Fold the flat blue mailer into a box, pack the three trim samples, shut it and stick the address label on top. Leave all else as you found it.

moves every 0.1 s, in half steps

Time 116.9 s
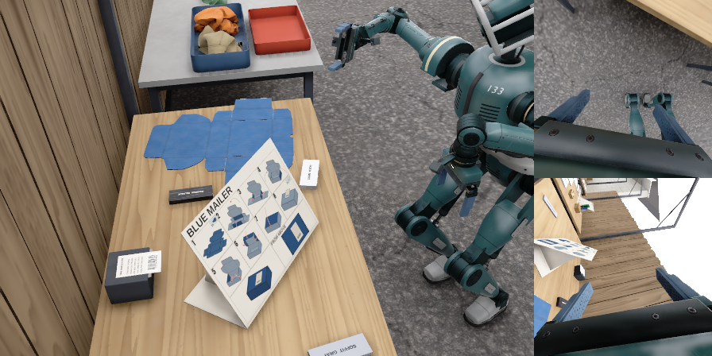C538 R543676632454481413517402512110e612698740 L608726511498600507475493596110e683682494

R574472458512472586500e465538490
R582486454512472586500e465530488
R590500454512472586500e463524484
R594512453514470587500e461522480
R594526457514468587500e461512478 Le500498502
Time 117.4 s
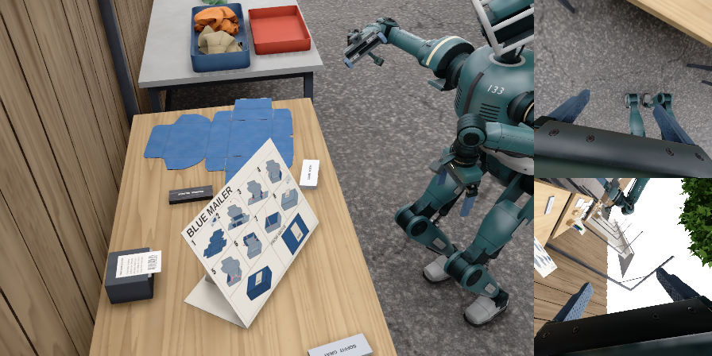C538 R569674618505475403584449518110e603706736 L608725512498600507475493597110e683682494

R592542462514468587500e463504476
R596556465516464591500e461494474 Le500498502
R583568472516464585500e465490474
R571576483518462587500e465482472
R558582491520462581500e469474473 Le502504498
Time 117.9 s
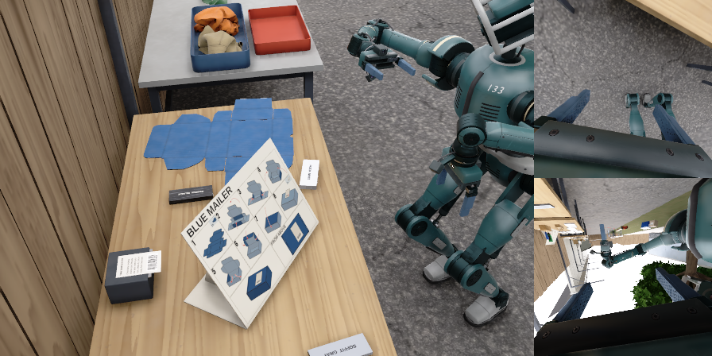C538 R590689612543506410589514543110e593704730 L608725512498600507475493597110e683681494

R540584502522462575500e473472475
R526584509522464573500e477470475
R511582518523464569500e481464477 L500498500
R499576526525464565500e485462479
R487570531525466561500e489462480
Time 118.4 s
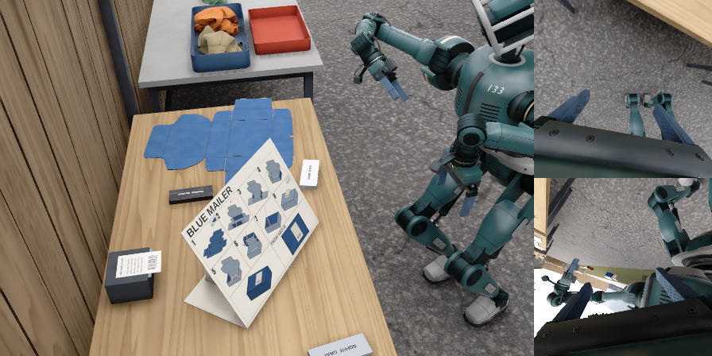C538 R595714616549560437539549578110e587696723 L609726511498600507475493597110e683682494

R478562535527468557500e493460482
R468552540528472551500e495464484
R462542542526474547500e499464484
R460534542526476543500e501466488
R460524542526480539500e504468490
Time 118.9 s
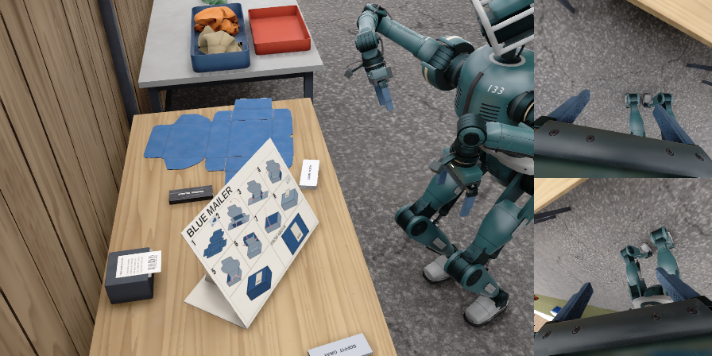C538 R586726627527590467496536593110e587686720 L609725511498600507475493596110e683682494

R460516540526484533500e506466490
R464510538523486529500e506470492
R468506536521488525500e506476494
R471504531519490519500e506480494
R475500525515492515500e504486494
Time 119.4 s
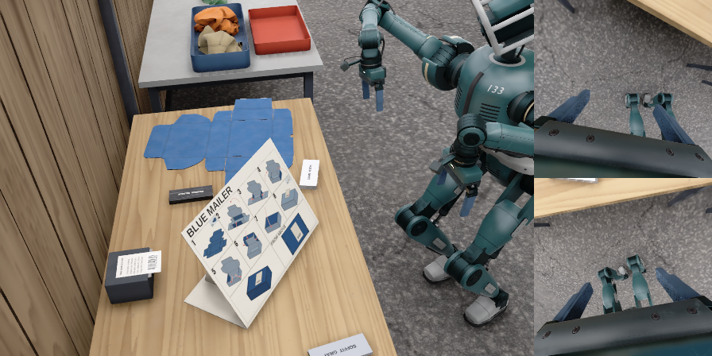C538 R576728637507599488478514597110e588679718 L609726511498600507475493596110e683682494

R481498519513494513500e504486496
R487498515508496510500
R492500508504498504500
R496500502502498502500
R500500500
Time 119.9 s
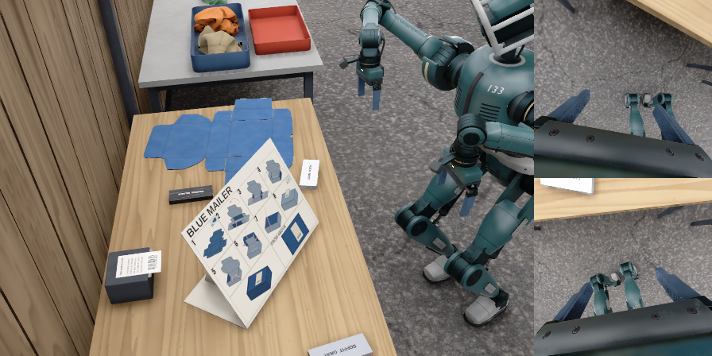C538 R573727639502600493474507596110e589677717 L609726512498600507475493597110e683682494

hold
hold
hold
B501498499
B503495498
B505492497
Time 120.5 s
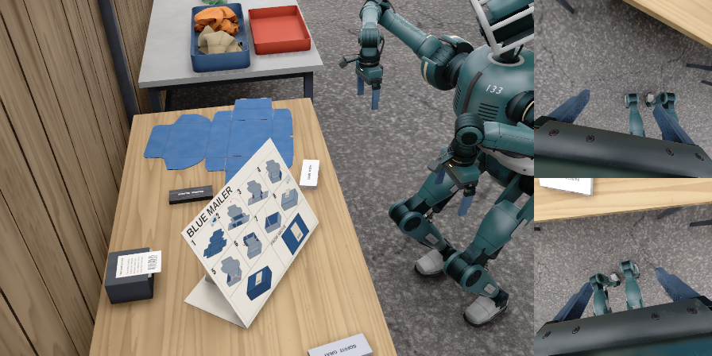C538 R573727640501600493475507596110e588677718 L607726512498600507475493597110e681682495

B507488495
B509485493
B512482492
B514478491
B515475490
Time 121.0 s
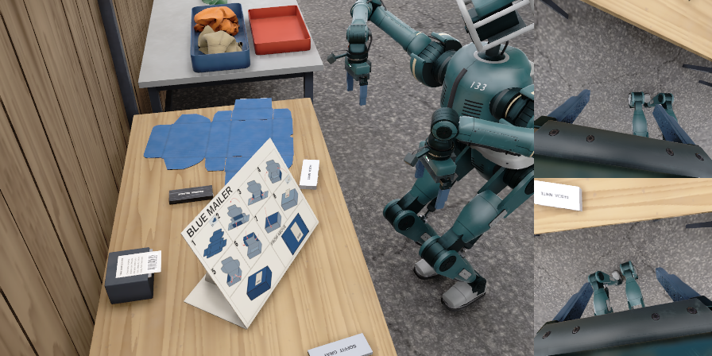C538 R563727650501600493478507597110e582677726 L594726521498600507478493597110e669682500

B516473488
B518470487
B519468486
B520466486
B521465485
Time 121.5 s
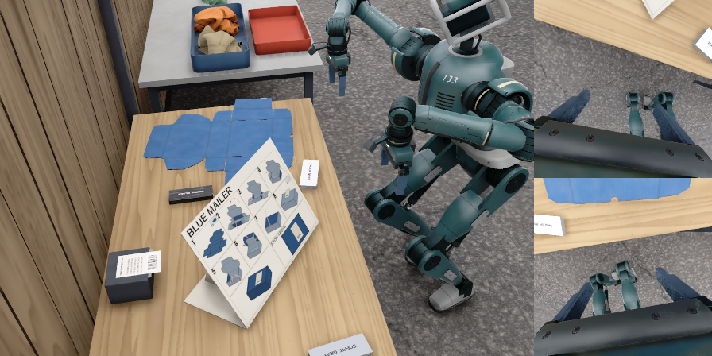C538 R548727667501600493483507598110e571677741 L572726536499600507483493598110e647682511

B522463484
B523462484
B523461484
B523461484
B523461483
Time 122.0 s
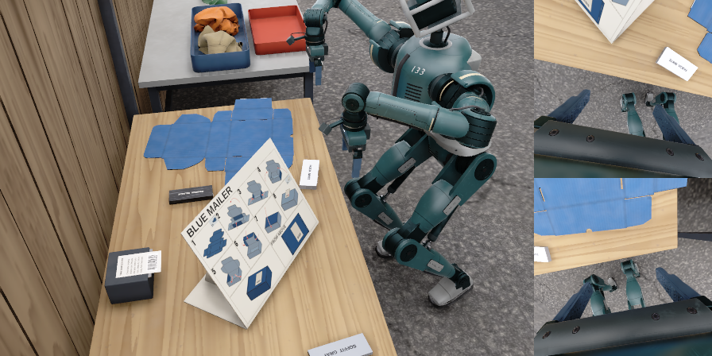C538 R530727688501600493489507599110e558677761 L546726557499600507489493599110e620682527

B523462483
B523462484
B522463485
B521465485
B520467485
